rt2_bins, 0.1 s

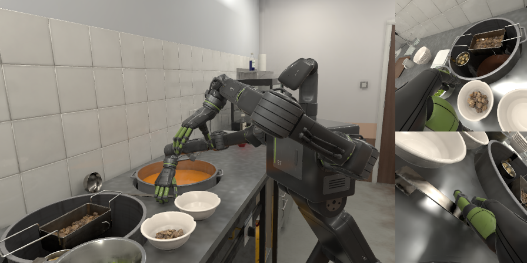R 467 -313 -1, -2 -3 -100, 59 81 -3, 0, tips 64 95 80, 23 80 105, 4 84 110, -14 79 106, -24 38 55. L 424 -49 290, 0 0 -100, -100 0 0, 96, tips 15 12 123, 21 -106 124, 4 -106 125, -13 -107 122, -28 -104 102. Camera 667 768 510, -29 -94 -19, -95 31 -3

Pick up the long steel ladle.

0 126 125 129 128 128 128 255 128 128 128 128 128 128 128 128 128 128 128 128 128 128 128 128 128 128 128 128 128 0 128 128 128 128 128 128 128 128 128 128 128 128 128 128 128
